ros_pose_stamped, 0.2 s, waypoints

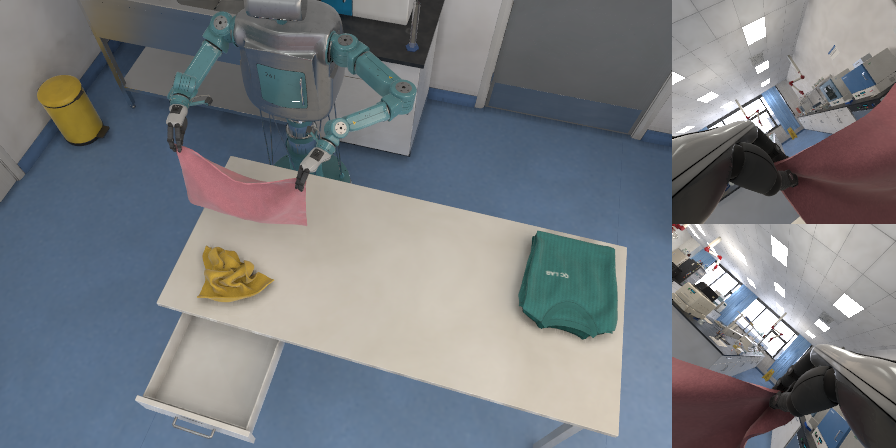R 646 -154 1257, 65 11 -75, 74 13 66, 0, tips 17 41 125, 22 52 126, 4 49 126. L 631 255 1180, 52 -26 -81, -83 6 -56, 0, tips 15 -39 125, 21 -49 125, 4 -50 126. Base. Camera 1597 725 2678, -49 -18 -85, -30 95 -3
right_pose: {position: {x: 0.6456, y: -0.1545, z: 1.2571}, orientation: {x: 0.604, y: 0.716, z: 0.269, w: 0.224}}
right_gripper: {position: 0.0000}
right_thumb: {thumb_x: 0.0166, thumb_y: 0.0411, thumb_z: 0.1251}
right_index: {index_x: 0.0222, index_y: 0.0523, index_z: 0.1261}
right_middle: {middle_x: 0.0037, middle_y: 0.0487, middle_z: 0.1261}
left_pose: {position: {x: 0.6314, y: 0.2554, z: 1.1804}, orientation: {x: -0.624, y: 0.718, z: -0.286, w: 0.117}}
left_gripper: {position: 0.0000}
left_thumb: {thumb_x: 0.0149, thumb_y: -0.0394, thumb_z: 0.1248}
left_index: {index_x: 0.0212, index_y: -0.0493, index_z: 0.1253}
left_middle: {middle_x: 0.0045, middle_y: -0.0503, middle_z: 0.1257}
base: {forward: 0.0000, left: 0.0000, turn_left: 0.000}

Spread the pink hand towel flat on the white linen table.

right_pose: {position: {x: 0.6579, y: -0.1471, z: 1.1938}, orientation: {x: 0.617, y: 0.715, z: 0.249, w: 0.215}}
right_thumb: {thumb_x: 0.0193, thumb_y: 0.0781, thumb_z: 0.1047}
right_index: {index_x: 0.0181, index_y: 0.0271, index_z: 0.1129}
right_middle: {middle_x: 0.0057, middle_y: 0.0353, middle_z: 0.1176}
left_pose: {position: {x: 0.6546, y: 0.2804, z: 1.1928}, orientation: {x: -0.623, y: 0.710, z: -0.248, w: 0.214}}
left_thumb: {thumb_x: 0.0202, thumb_y: -0.0754, thumb_z: 0.1064}
left_index: {index_x: 0.0176, index_y: -0.0251, index_z: 0.1129}
left_middle: {middle_x: 0.0050, middle_y: -0.0375, middle_z: 0.1186}
base: {forward: 0.0001, left: -0.0003, turn_left: 0.000}
